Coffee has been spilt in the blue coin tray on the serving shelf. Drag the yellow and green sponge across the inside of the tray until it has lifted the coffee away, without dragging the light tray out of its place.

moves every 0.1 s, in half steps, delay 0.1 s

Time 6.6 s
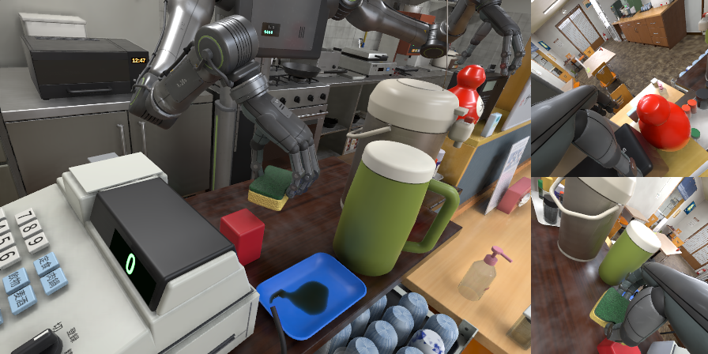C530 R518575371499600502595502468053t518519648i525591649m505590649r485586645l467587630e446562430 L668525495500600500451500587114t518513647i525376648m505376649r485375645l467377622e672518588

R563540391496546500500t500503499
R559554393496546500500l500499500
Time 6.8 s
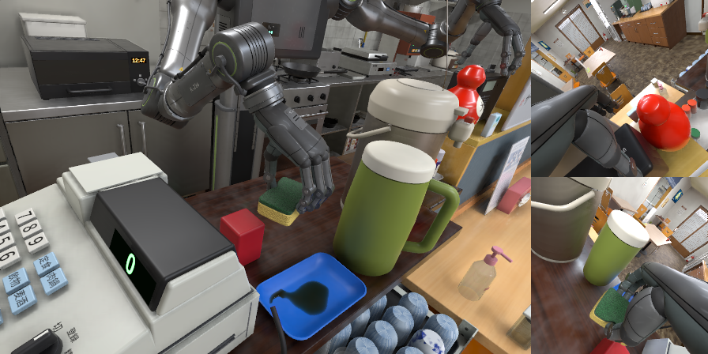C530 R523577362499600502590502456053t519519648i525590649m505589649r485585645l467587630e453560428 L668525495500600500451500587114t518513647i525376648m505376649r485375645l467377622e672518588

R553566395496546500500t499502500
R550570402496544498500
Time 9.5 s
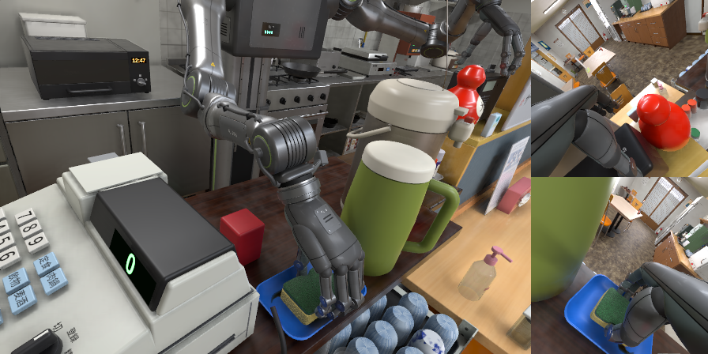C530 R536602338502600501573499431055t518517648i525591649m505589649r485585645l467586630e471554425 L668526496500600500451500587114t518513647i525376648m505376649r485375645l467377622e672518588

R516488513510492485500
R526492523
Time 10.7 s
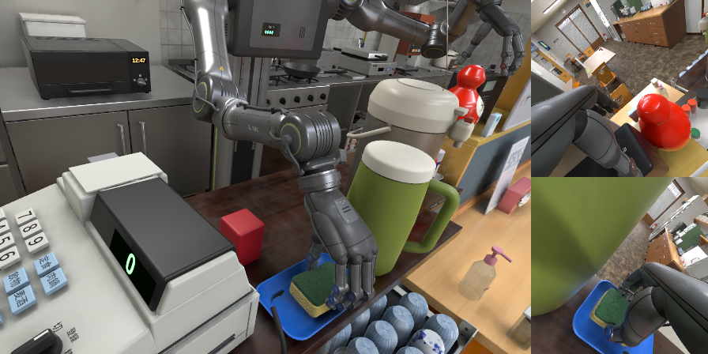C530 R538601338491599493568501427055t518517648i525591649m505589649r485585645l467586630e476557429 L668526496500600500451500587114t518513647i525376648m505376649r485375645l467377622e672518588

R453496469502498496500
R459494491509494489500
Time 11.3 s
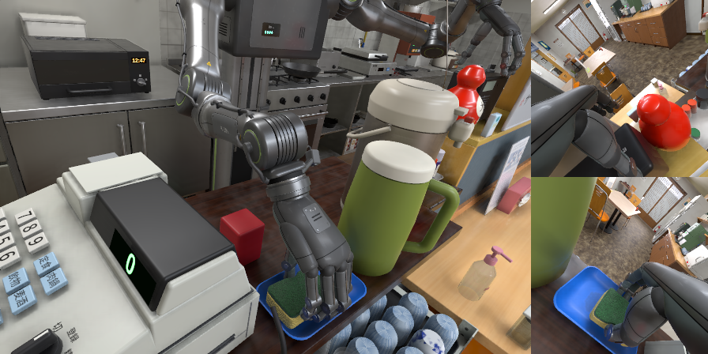C530 R529601335499600499572500430055t518517648i525591649m505589649r485585645l467586630e467556426 L668525496500600500451500587114t518513647i525376648m505376649r485375645l467377622e672518589

R496506503502498496500
R496496500508500490500
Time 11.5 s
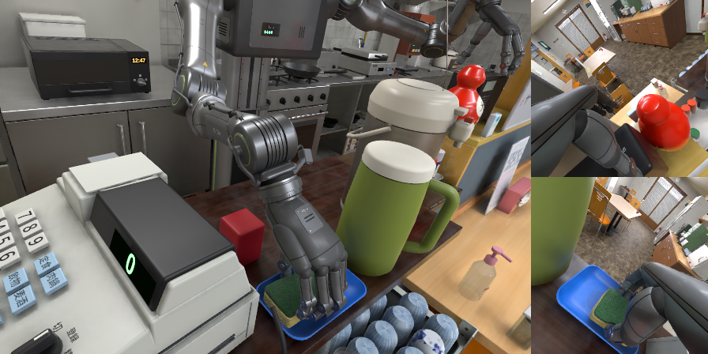C530 R528602336500600499572499430055t518517648i525591649m505589649r485585645l467586630e467556426 L668525495500600500451500587114t518513647i525376648m505376649r485375645l467377622e672518588

R494488499513500484500
R502488505514500483500
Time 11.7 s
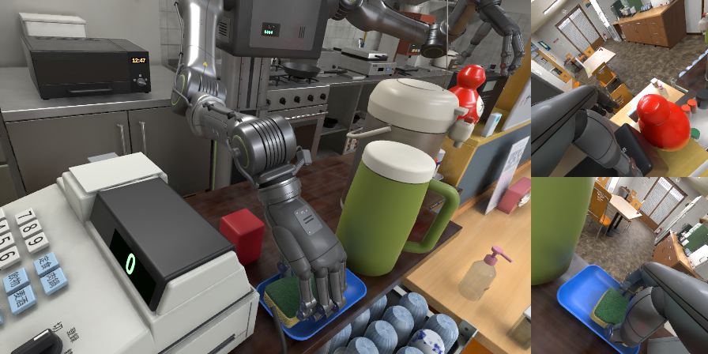C530 R529601336502600501572499431055t518517648i525591649m505589649r485585645l467586630e466555425 L668526495500600500451500587114t518513647i525376648m505376649r485375645l467377622e672518588

R515492518510500485500
R534496533
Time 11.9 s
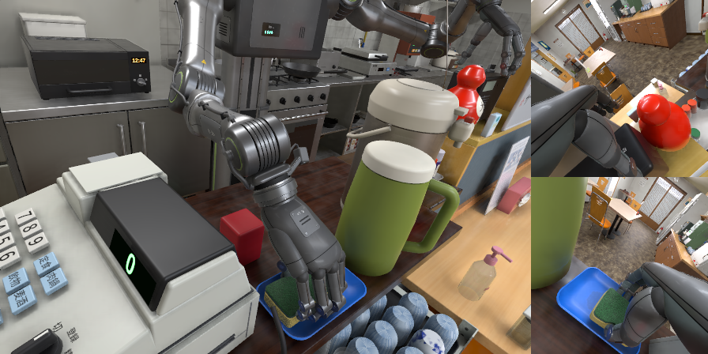C530 R529601336507600505572498431055t518517648i525591649m505589649r485585645l467586630e465554424 L668525495500600500451500587114t518513647i525376648m505376649r485375645l467377622e672518588

R549498543
R549496543500500500500
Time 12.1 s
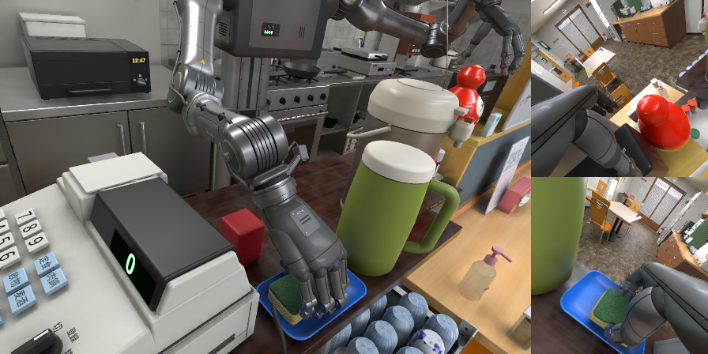C530 R532601338510599506572498430055t518517648i525591649m505589649r485585645l467586630e466556426 L668525495500600500451500587114t518513647i525376648m505376649r485375645l467377622e672518588

R540498536498500504500
R528502524491500511500
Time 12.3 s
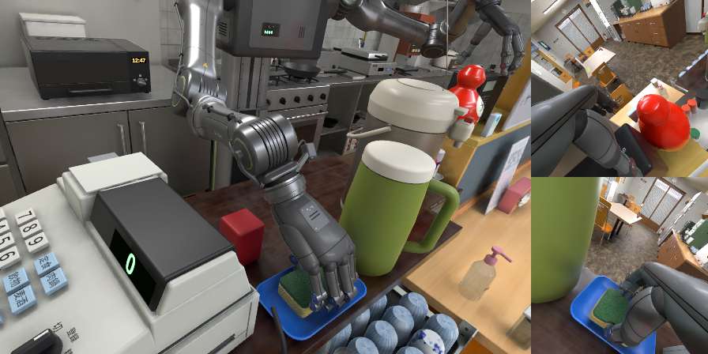C530 R536600342509599506572498431055t518517648i525591649m505589649r485585645l467586630e469558428 L668525496500600500451500587114t518513647i525376648m505376649r485375645l467377622e672518588

R518508517486500517500
R509510512486500517500
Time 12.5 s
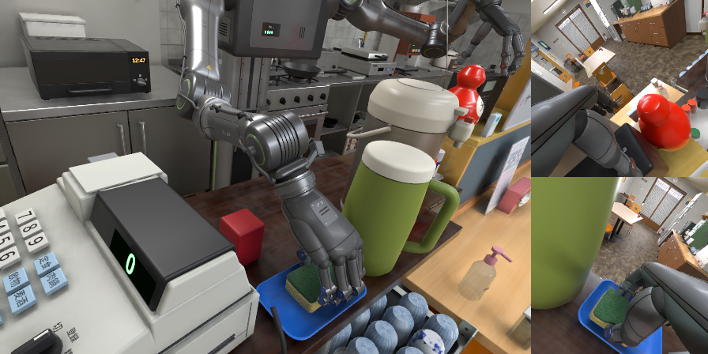C530 R538601343507600504572498430055t518517648i525591649m505589649r485585645l467586630e471559429 L668526496500600500451500587114t518513647i525376648m505376649r485375645l467377622e672518588

hold
hold
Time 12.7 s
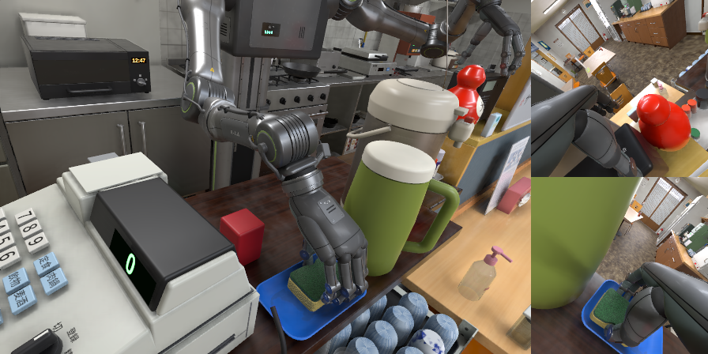C530 R539602344501600500572499431055t518517648i525591649m505589649r485585645l467586630e472561431 L668525495500600500451500587114t518513647i525376648m505376649r485375645l467377622e672518588

hold
hold
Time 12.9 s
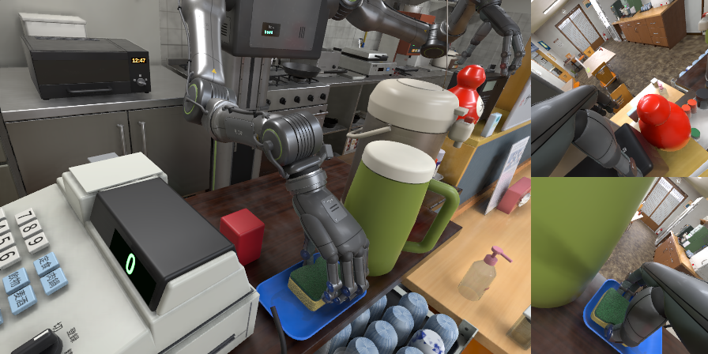C530 R539602344500600499572499430055t518517648i525591649m505589649r485585645l467586630e472561431 L668526496500600500451500587114t518513647i525376648m505376649r485375645l467377622e672518588

hold
R497500501
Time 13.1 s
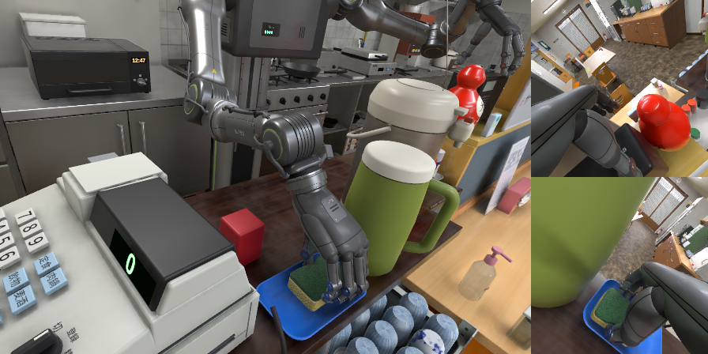C530 R539602344500600499572499431055t518517648i525591649m505589649r485585645l467586630e473561431 L668525495500600500451500587114t518513647i525376648m505376649r485375645l467377622e672518588

R496490503
R494472506500498500500
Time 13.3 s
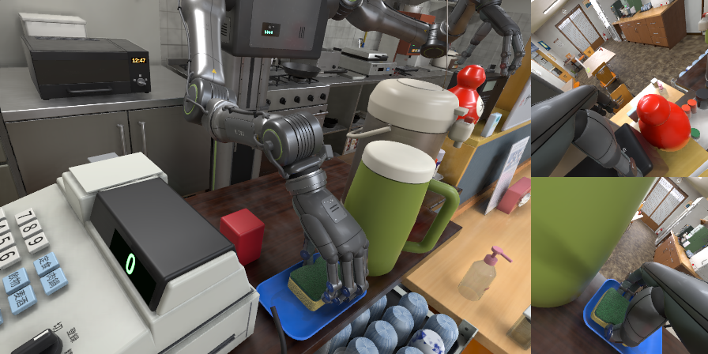C530 R539602344500600499572499431055t518517648i525591649m505589649r485585645l467586630e473561431 L668525495500600500451500587114t518513647i525376648m505376649r485375645l467377622e672518588

R486444517500492500500
R476416535500484500500
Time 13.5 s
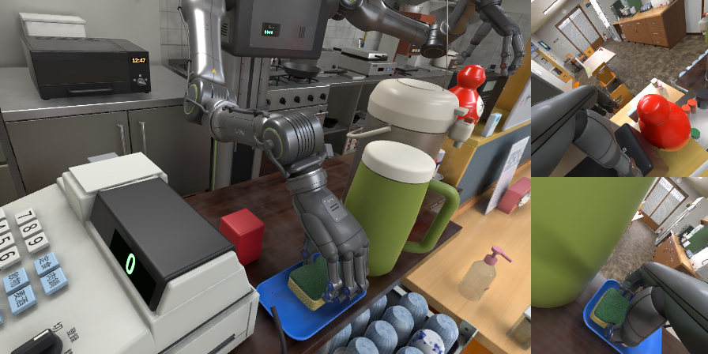C530 R539600344500600499572500431055t518517648i525591649m505589649r485585645l467586630e472561431 L668526495500600500451500587114t518513647i525376648m505376649r485375645l467377622e672518588

R462402557502476501500
R451400576502468501500
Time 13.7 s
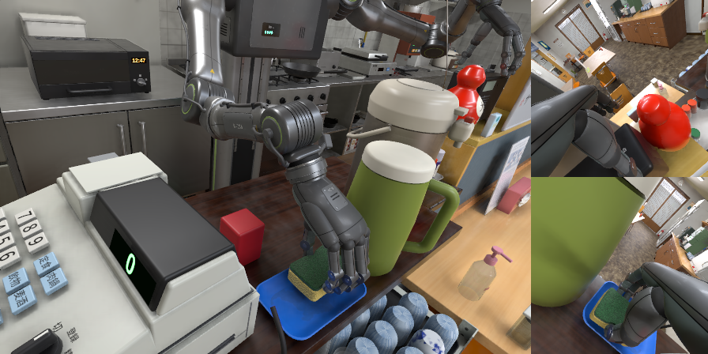C530 R537594347500600499575499434055t518517648i525591649m505589649r485585645l467586630e468561430 L668526495500600500451500587114t518513647i525376648m505376649r485375645l467377622e672518588

R440408592504462502500
R431420601504458502500
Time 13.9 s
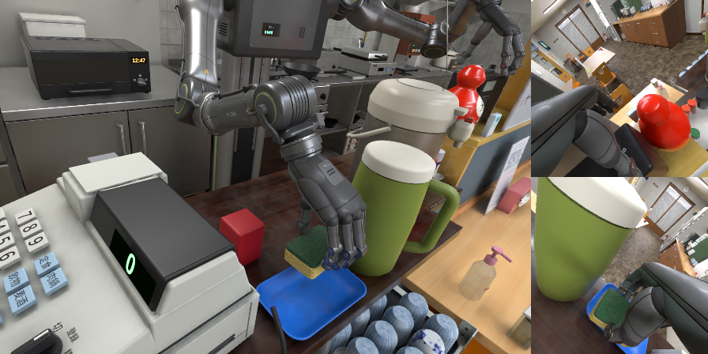C530 R534586353500600499580500441055t518517648i525591649m505589649r485585645l467586630e463562430 L668525495500600500451500587114t518513647i525376648m505376649r485375645l467377622e672518588

R423434606504454502500
R415450608504452502500
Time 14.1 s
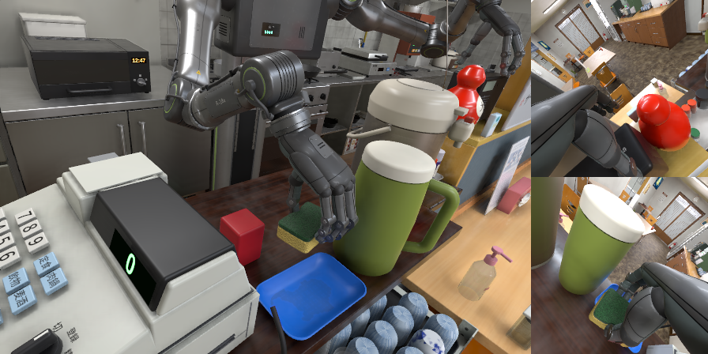C530 R529580361499600499587500450055t518517648i525591649m505589649r485585645l467586630e456563431 L668525496500600500451500587114t518513647i525376648m505376649r485375645l467377622e672518588

R412470607504450502500
R407488602504450502500
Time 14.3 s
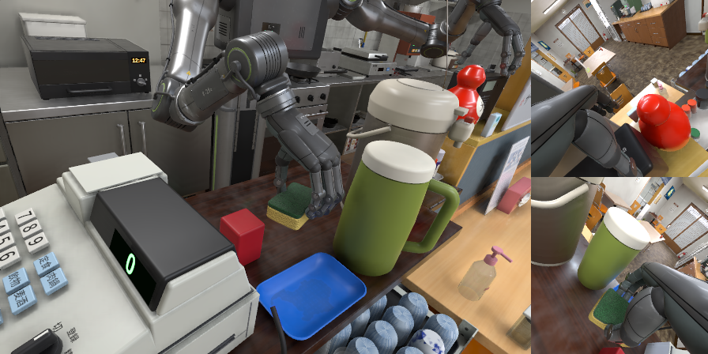C530 R522576369499600499592501462055t518517648i525591649m505589649r485585645l467586630e448564432 L668526495500600500451500587114t518513647i525376648m505376649r485375645l467377622e672518588

R407510595502450501500
R408530584502450501500
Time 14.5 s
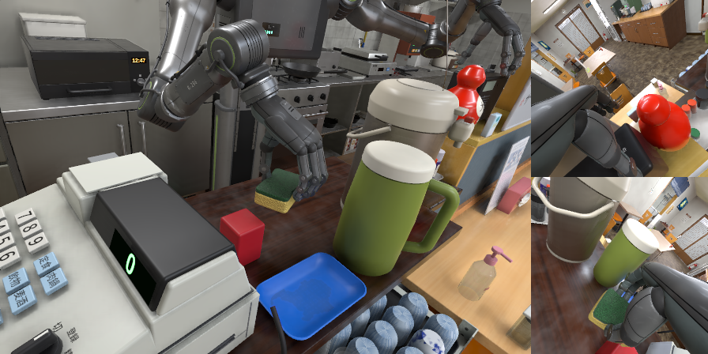C530 R515575377499600499597501474055t518517648i525591649m505589649r485585645l467586630e439565433 L668525495500600500451500587114t518513647i525376648m505376649r485375645l467377622e672518588

R411552570503450499500
R415570554503450499500
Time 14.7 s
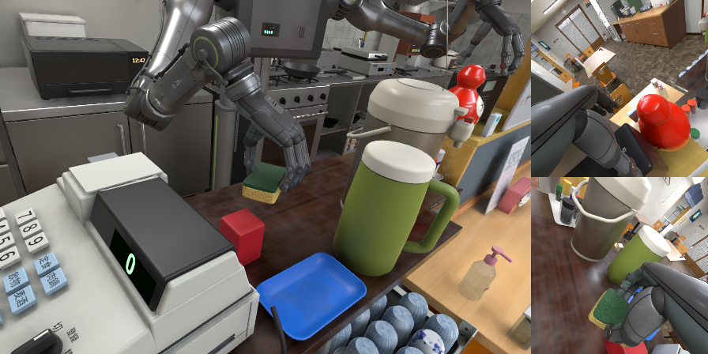C530 R508577384498600498599501488055t518517648i525591649m505589649r485585645l467586630e431567436 L668525495500600500451500587114t518513647i525376648m505376649r485375645l467377622e672518588

R423586540504452497500
R430600528504456497500
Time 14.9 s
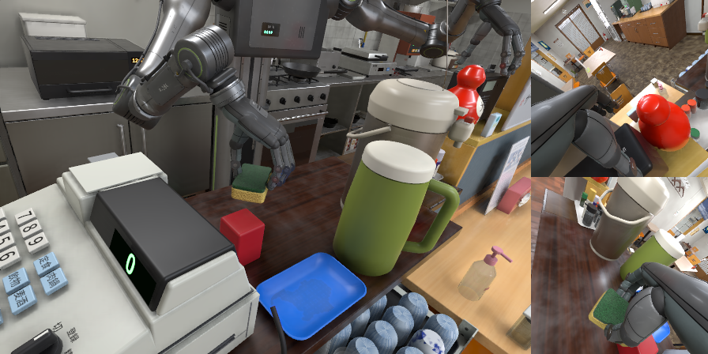C530 R502583388499600498600501501055t518517648i525591649m505589649r485585645l467586630e425568440 L668525496500600500451500587114t518513647i525376648m505376649r485375645l467377622e672518588

R444598519503464499500
R459586512501474498500
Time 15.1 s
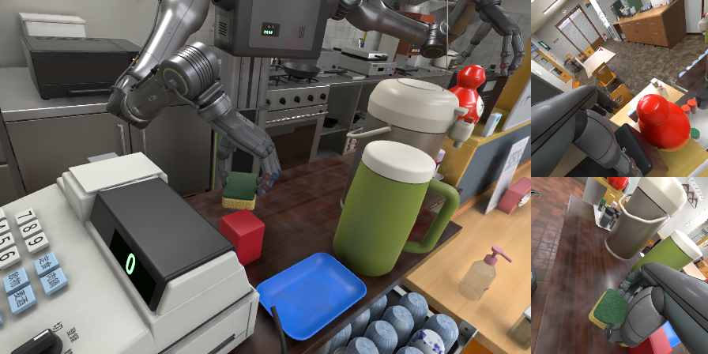C530 R497591390500600499599500514055t518517648i525591649m505589649r485585645l467586630e422570443 L668525495500600500451500587114t518513647i525376648m505376649r485375645l467377622e672518588

R476564507500484500500
R486546504500490500500
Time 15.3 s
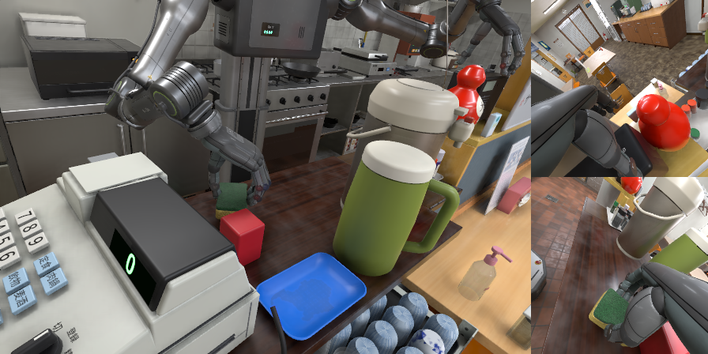C530 R494598391500600500598500521055t518517648i525591649m505589649r485585645l467586630e422572445 L668525495500600500451500587114t518513647i525376648m505376649r485375645l467377622e672518588

R494530503
R496516503
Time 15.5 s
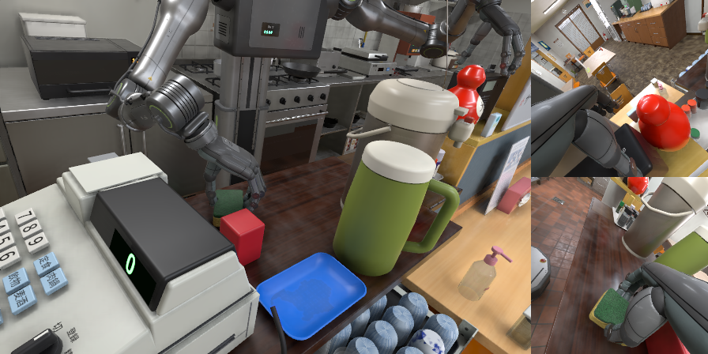C530 R493602391500600500597500523055t518517648i525591649m505589649r485585645l467586630e422573446 L668525495500600500451500587114t518513647i525376648m505376649r485375645l467377622e672518588

hold
hold
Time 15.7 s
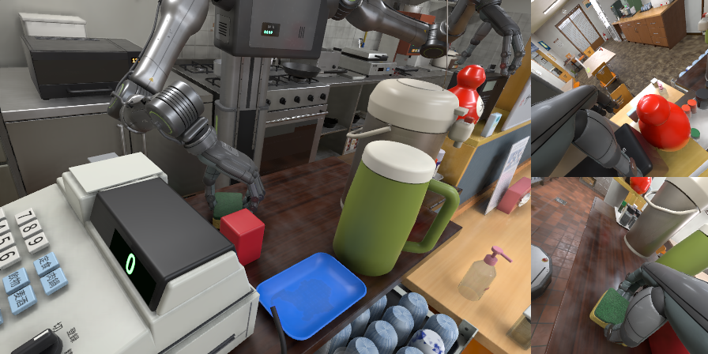C530 R493603391500600500597500524055t518517648i525591649m505589649r485585645l467586630e422573446 L668525495500600500451500587114t518513647i525376648m505376649r485375645l467377622e672518588

hold
R497500501t500501500i500501501m500502501r500501500l500503500
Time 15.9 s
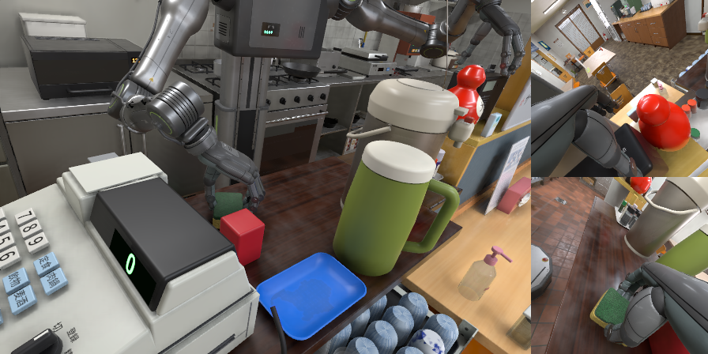C530 R493603391500600500597500524055t518517648i525591649m505589649r485585645l467586630e422573446 L668525495500600500451500587114t518513647i525376648m505376649r485375645l467377622e672518588

R497498501t500493500i500510501m500511501r500513501l500510501
R497486501t500483500i500519500m500521500r500523501l500525498
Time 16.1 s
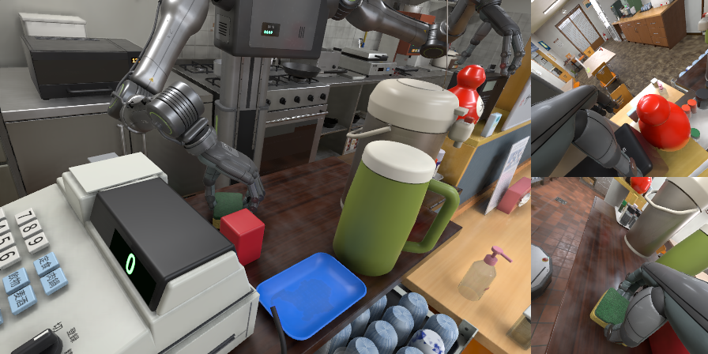C530 R493603391500600500597500524057t518516648i525592650m505590649r485586645l467588630e422573446 L668525495500600500451500587114t518513647i525376648m505376649r485375645l467377622e672518588

R497468501501500498500t500482499i500520499m500521499l500525496
R494438499502500496500t500487499i500514499m500515499r500517499l500517495
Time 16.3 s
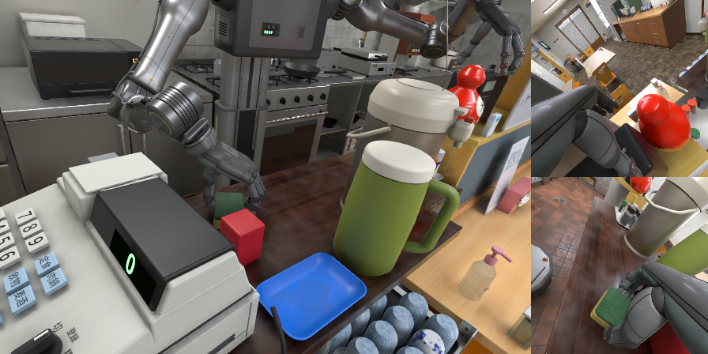C530 R493602391500600500597500524080t518506649i525605650m505604650r485602646l467605630e422573446 L668525495500600500451500587114t518513647i525376648m505376649r485375645l467377622e672518588

R489416499503500495500r500510498
R483404498503500490500t500498500
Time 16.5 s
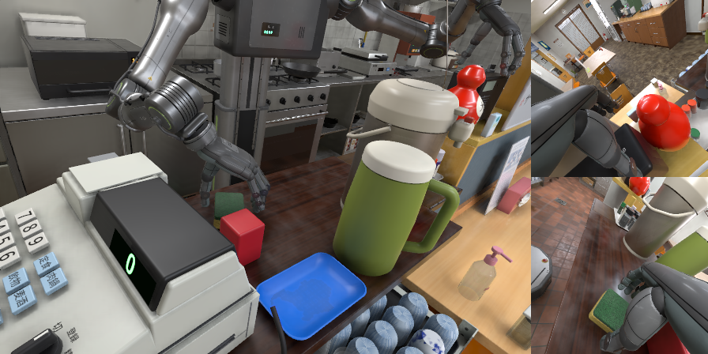C530 R492598391501600500597499524097t518498648i525614649m505613649r485611646l467613627e420570444 L668525495500600500451500587114t518513647i525376648m505376649r485375645l467377622e672518588

R479404497502500488500
R479422497503500486500
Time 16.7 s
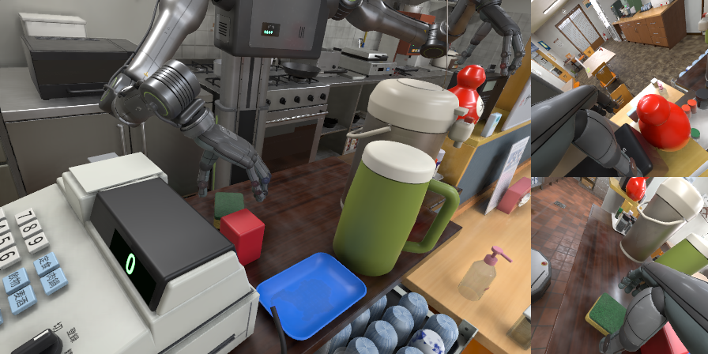C530 R491590391503600501597497524099t518497648i525614649m505614649r485615644l467612628e416566441 L668525495500600500451500587114t518513647i525376648m505376649r485375645l467377622e672518588

R480442498504500489500
R487466499
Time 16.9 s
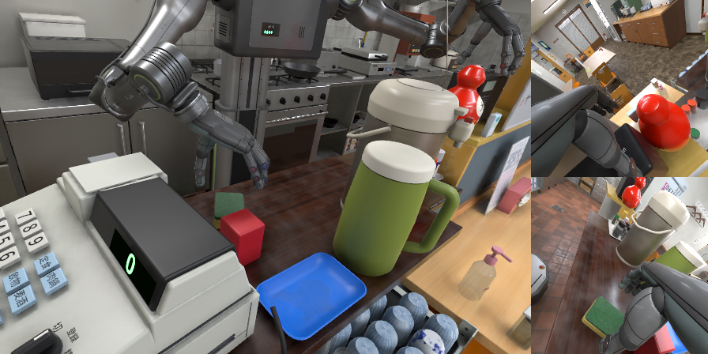C530 R490584391507600501597493524100t518497648i525614649m505614649r485615644l467612628e413562440 L668525495500600500451500587114t518513647i525376648m505376649r485375645l467377622e672518588

hold
R497494501501500498500
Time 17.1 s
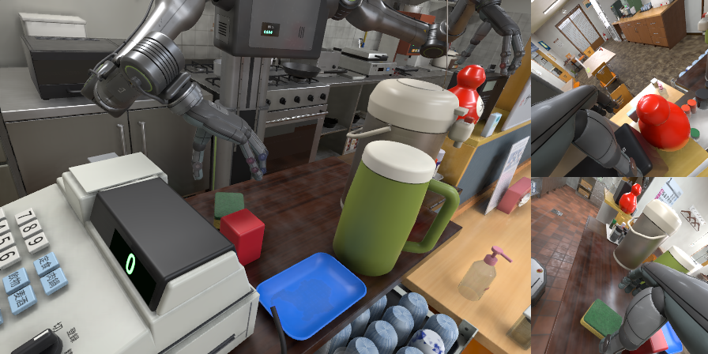C530 R489581391509600502597491524100t518497648i525614649m505614649r485615644l467612628e411561439 L668525495500600500451500587114t518513647i525376648m505376649r485375645l467377622e672518588

hold
hold
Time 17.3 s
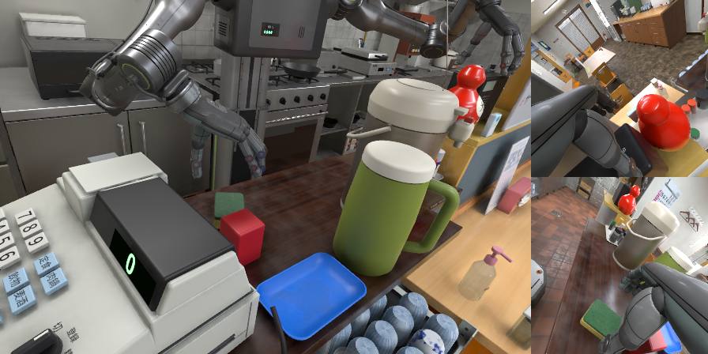C530 R489581391509600503597490524100t518497648i525614649m505614649r485615644l467612628e411561439 L668525495500600500451500587114t518513647i525376648m505376649r485375645l467377622e672518588

hold
hold
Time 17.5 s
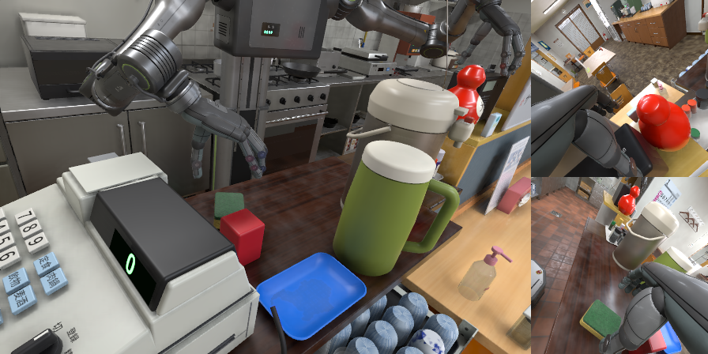C530 R489581391510600503597490524100t518497648i525614649m505614649r485615644l467612628e411561439 L668525495500600500451500587114t518513647i525376648m505376649r485375645l467377622e672518588

hold
hold
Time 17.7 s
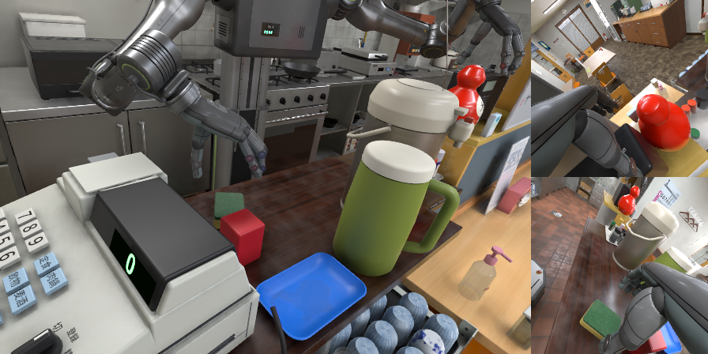C530 R489581391510599503597490524100t518497648i525614649m505614649r485615644l467612628e411561439 L668525495500600500451500587114t518513647i525376648m505376649r485375645l467377622e672518588

hold
hold
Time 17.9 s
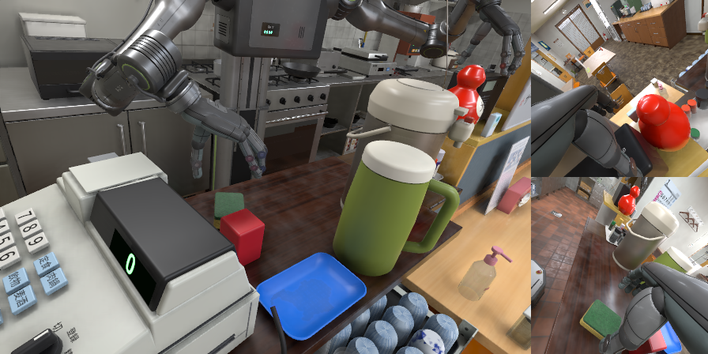C530 R489581391510600503597490524100t518497648i525614649m505614649r485615644l467612628e411561439 L668525495500600500451500587114t518513647i525376648m505376649r485375645l467377622e672518588

hold
hold
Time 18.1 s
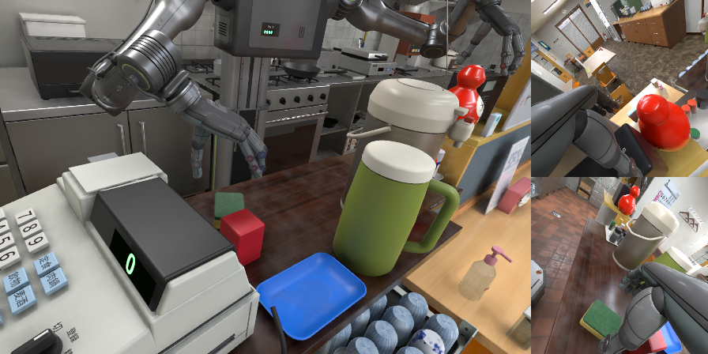C530 R489581391510600503597490524100t518497648i525614649m505614649r485615644l467612628e411561439 L668525495500600500451500587114t518513647i525376648m505376649r485375645l467377622e672518588

R497498501
hold
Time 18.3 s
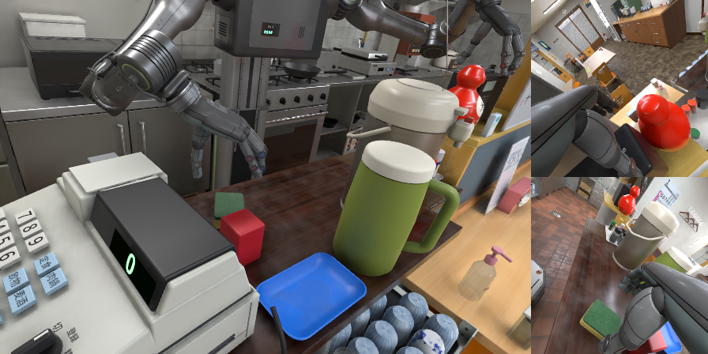C530 R489581391510600503597490524100t518497648i525614649m505614649r485615644l467612628e411561439 L668525495500600500451500587114t518513647i525376648m505376649r485375645l467377622e672518588

hold
hold
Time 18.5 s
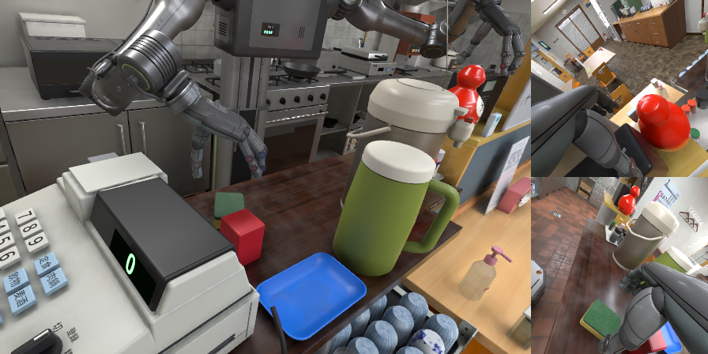C530 R489581390510600503597490524100t518497648i525614649m505614649r485615644l467612628e411561439 L668525495500600500451500587114t518513647i525376648m505376649r485375645l467377622e672518588

hold
hold
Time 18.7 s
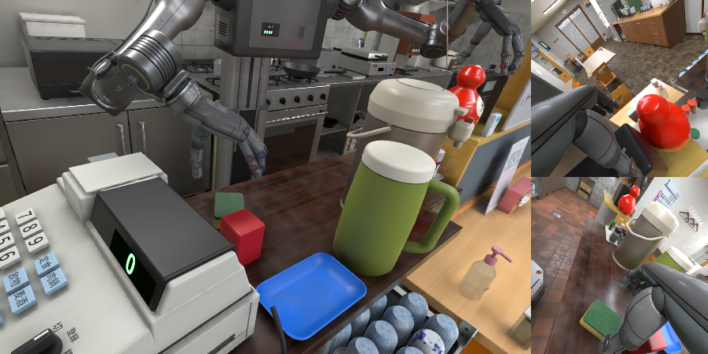C530 R489581390510599503597490524100t518497648i525614649m505614649r485615644l467612628e411561439 L668525495500600500451500587114t518513647i525376648m505376649r485375645l467377622e672518588

done
